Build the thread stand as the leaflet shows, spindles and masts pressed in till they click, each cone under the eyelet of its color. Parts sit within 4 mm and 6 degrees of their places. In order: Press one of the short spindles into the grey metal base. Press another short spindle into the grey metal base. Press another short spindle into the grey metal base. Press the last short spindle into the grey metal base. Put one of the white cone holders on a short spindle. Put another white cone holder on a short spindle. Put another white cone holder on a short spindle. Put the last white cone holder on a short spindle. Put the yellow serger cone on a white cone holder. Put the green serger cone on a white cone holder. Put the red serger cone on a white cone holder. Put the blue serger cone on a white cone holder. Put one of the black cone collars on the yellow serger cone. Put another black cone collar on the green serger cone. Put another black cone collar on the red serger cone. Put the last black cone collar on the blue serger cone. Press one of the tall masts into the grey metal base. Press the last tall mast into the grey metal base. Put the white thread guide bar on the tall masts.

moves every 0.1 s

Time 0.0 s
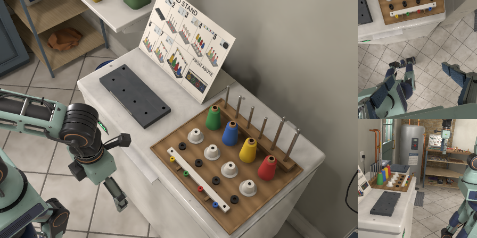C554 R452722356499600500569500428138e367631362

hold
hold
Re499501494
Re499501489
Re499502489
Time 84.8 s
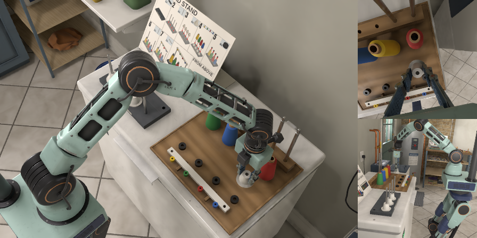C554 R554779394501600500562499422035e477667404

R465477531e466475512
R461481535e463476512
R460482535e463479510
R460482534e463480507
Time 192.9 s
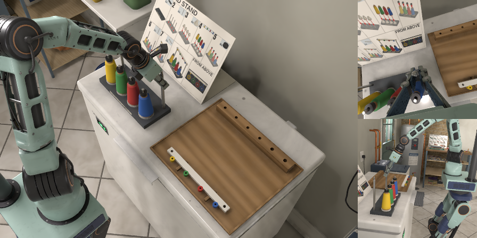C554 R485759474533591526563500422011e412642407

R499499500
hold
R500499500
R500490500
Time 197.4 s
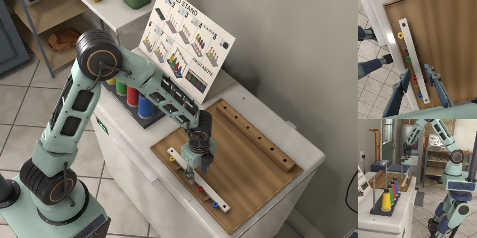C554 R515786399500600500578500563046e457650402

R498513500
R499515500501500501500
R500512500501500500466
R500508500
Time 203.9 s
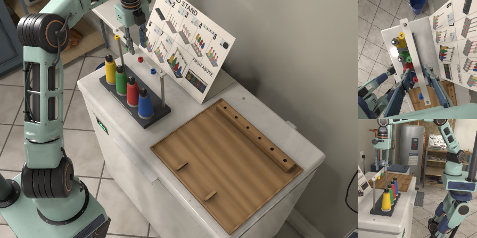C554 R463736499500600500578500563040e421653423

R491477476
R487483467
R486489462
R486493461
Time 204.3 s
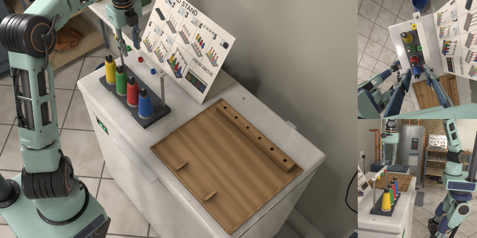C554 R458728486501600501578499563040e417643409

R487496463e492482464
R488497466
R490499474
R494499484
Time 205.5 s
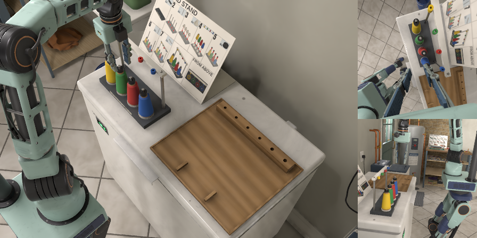C554 R452727470500600500578500563040e416636393

hold
hold
hold
hold
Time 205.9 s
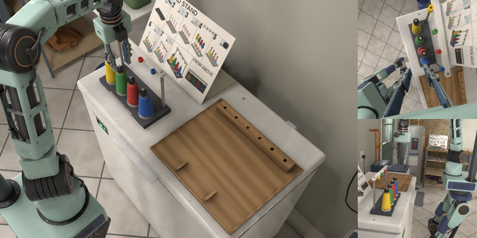C554 R452727470500600500578500563040e416636393

done
